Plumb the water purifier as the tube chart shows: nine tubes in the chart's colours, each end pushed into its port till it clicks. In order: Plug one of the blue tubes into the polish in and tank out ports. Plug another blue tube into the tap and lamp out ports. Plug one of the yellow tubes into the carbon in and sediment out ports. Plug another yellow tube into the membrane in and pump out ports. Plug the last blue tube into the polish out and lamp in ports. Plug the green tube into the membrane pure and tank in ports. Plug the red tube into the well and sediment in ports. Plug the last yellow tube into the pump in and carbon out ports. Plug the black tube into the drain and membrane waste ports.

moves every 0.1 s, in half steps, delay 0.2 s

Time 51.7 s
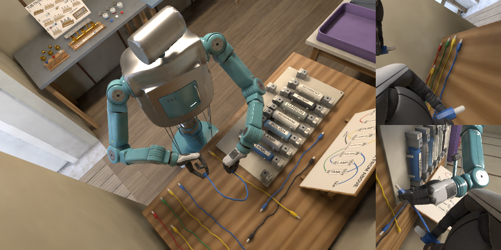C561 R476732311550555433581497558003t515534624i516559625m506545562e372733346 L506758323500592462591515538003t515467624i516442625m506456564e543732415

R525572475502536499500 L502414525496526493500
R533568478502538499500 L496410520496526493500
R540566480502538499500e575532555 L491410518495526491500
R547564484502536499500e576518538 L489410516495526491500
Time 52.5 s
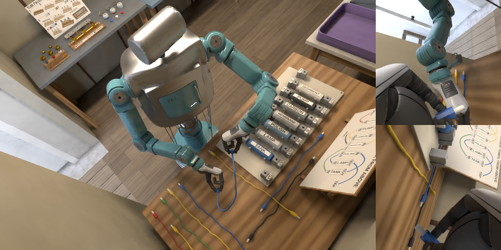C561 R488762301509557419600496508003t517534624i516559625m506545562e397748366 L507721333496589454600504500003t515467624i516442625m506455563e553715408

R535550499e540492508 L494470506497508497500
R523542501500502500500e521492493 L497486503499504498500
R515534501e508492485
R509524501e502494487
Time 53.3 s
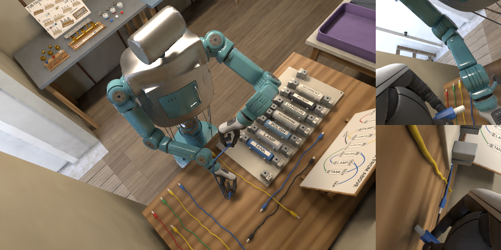C561 R500780299500557418600496497003t516534624i516559625m506545562e410745366 L504709335495588453599500488003t515467624i516442626m506455563e553708402

hold
hold
hold
R500500500502500499500t501511496i502489496
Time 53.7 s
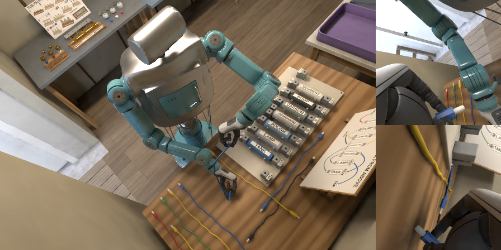C561 R500780299500557418600496497003t516534624i516559625m506545562e410745366 L504709335495588453599500488003t515466624i516442626m506455563e553708402

R500500500506500500500t500503499i500497499
R499496498517500501500t500499500i500501500 Lt504483494i503517493
R499494498527500499500t500499500i500501500
R500492500534498499500t500499500i500502500
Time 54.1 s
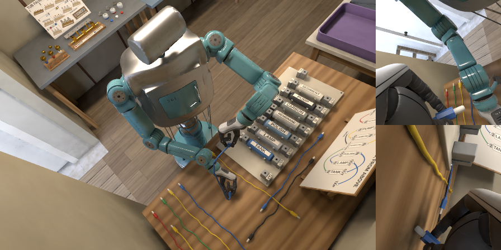C561 R500780299500559419600496497004t515534624i516560625m506545562e410745365 L504709335495588453599500488003t515466624i516442626m506455563e553708402

R498492501534498499500t500497500i499504500m500500502
R500492500529500499500t500492500i499508500 Lt501484495
R500494500523500499500i500507500m500499507
R500496500513500500500m500499504
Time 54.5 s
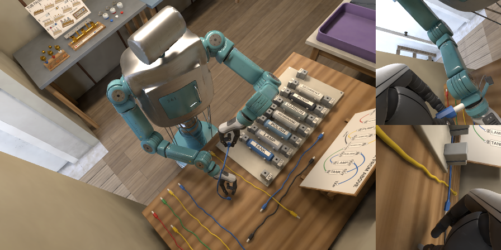C561 R500779300501575434600496497007t515532624i515562625m506545563e409742359 L504709335494588453599500488003t517466624i516442625m506455563e553708402

Rm500499507
Rm500500505
Rm500500505
hold
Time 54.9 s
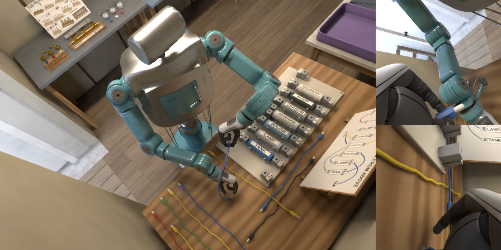C561 R500778300501582443600496496016t515525624i515569625m506543569e410740356 L504709335494588453599500488003t516467624i516442625m506455563e553708402

hold
hold
hold
hold
hold
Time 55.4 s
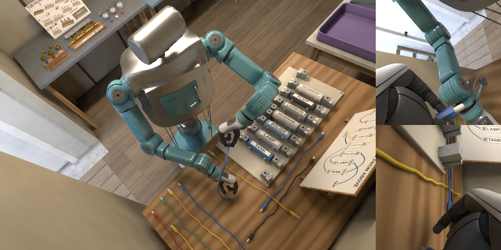C561 R500778300501582443600496496017t515525624i515570625m507543574e410740356 L504709335494588453599500488003t516467624i516442625m506455563e553708402

R499496503
R501488508
R499476515
R499468523
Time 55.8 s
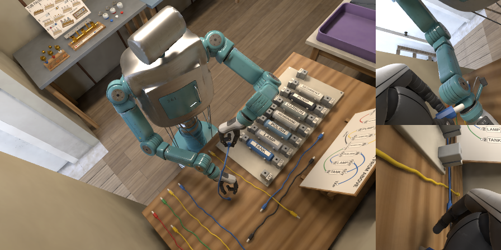C561 R500778300501582443600496496017t515525624i515570625m507543574e410740356 L504709335494588453599500488003t516467624i516442625m506455563e553708402

R494462527500498500500
R487460525499494498500
R476468516501490496500e456500483
R463478510500486494500e440498478
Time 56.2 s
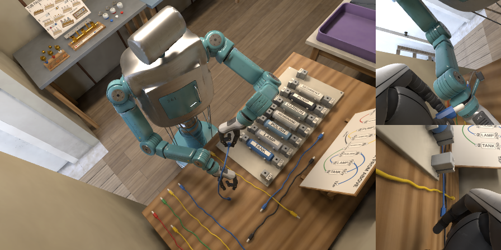C561 R500772305502582443600496497017t515525624i515570625m507543574e408741357 L504709335494588453599500488003t516467624i516442625m506455563e553708402

R450488502499480490500 Lt500483495
R441494494498476488500
R435498490500474487500
R435500488500474487500
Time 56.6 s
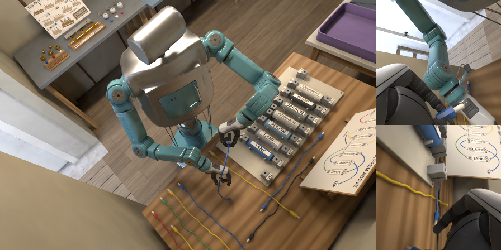C561 R492766308512581443599491508017t515525624i515570625m507543574e396741354 L504709335494588453599500488003t516467624i516442625m506455563e553708402

R442502490499476490500
R453502491499480492500
R466500492500486494500
R477500495501492496500
